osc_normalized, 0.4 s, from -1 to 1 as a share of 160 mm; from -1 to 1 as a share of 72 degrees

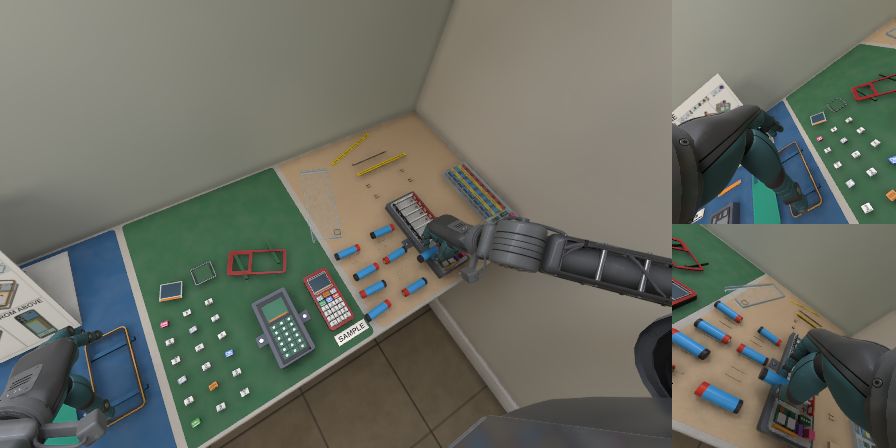R 294 -321 881, -3 0 -100, 100 -4 -3, 5, tips 15 32 124, 17 59 126, 7 45 63, -10 42 56. L 368 312 980, 0 0 -100, -100 0 0, 96, tips 15 12 123, 21 -106 124, 4 -106 125, -13 -107 122. Base. Camera 184 50 1499, 39 -30 -87, -51 -86 7

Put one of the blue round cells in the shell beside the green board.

[0.000, -0.277, -0.043, -0.001, 0.036, 0.002, 1.00, 0.000, 0.000, 0.000, 0.000, 0.000, 0.000, 0.000, 0.000, 0.000, 0.000, 0.000, 0.000, 0.000, 0.000, 0.000, 0.000, 0.000, 0.000, -1.00, 0.000, 0.000, 0.000, 0.000, 0.000, 0.000, 0.000, 0.000, 0.000, 0.000, 0.000, 0.000, 0.000, 0.000, 0.000]
